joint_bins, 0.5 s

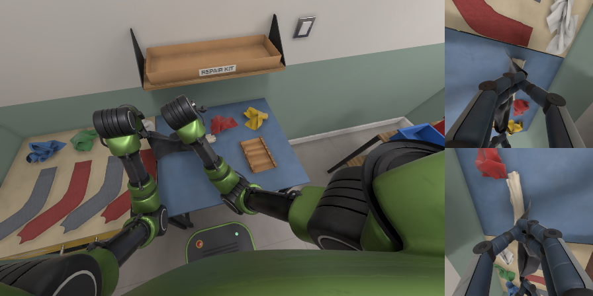R joints -36 25 120 -29 -95 -160, 550 25 1037, 26 0 -96, -96 1 -26, 0, tips 0 -4 144, 12 5 148, -12 -1 145. L joints -6 17 134 -11 -97 -171, 551 196 1037, 26 0 -97, 95 16 25, 0, tips 0 5 144, 12 1 145, -12 -6 148. Torso joints 558. Base. Camera 101 -15 1549, 51 -12 -85, -23 -97 0

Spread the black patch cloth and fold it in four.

132 117 133 131 135 129 0 128 128 128 128 128 128 128 128 128 127 118 128 125 138 132 0 128 128 128 128 128 128 128 128 128 128 128 128 128
